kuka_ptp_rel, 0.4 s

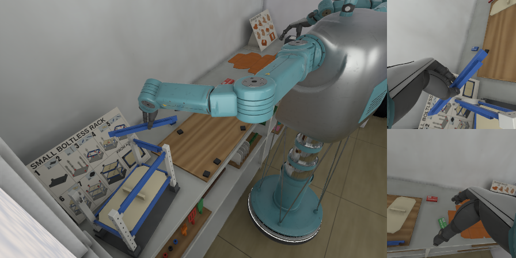R joints 57 91 -54 133 69 -50 67, 411 -301 354, 8 39 -92, 99 -15 2, 96, tips 15 -12 123, 21 106 124, 4 106 125. L joints 84 111 -88 84 122 -49 -63, 312 675 322, 13 20 -97, -94 33 -6, 10, tips 15 -33 124, 22 -58 126, 4 -58 125. Torso joints 405. Base. Camera -318 897 835, 63 -42 -65, -60 -80 -6

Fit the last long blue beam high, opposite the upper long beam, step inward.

R: PTP_REL {A1 -0.01, A2 0.08, A3 -0.01, A4 0.05, A5 0.02, A6 0.07, A7 0.00}
L: PTP_REL {A1 -3.70, A2 -5.23, A3 4.71, A4 -15.04, A5 -5.25, A6 -0.30, A7 10.26}
L: GRIP(0.0)
